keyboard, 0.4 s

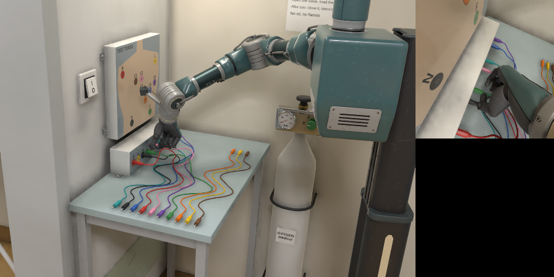R -149 608 1463, -40 90 -18, 35 33 88, 10, tips 17 29 106, 17 65 108, 6 43 73, -10 39 65, -21 39 58. Base. Camera 656, 2 36 93, 100 -4 0

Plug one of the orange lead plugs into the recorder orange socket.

> d28 r10 w1 i2 e10 l2
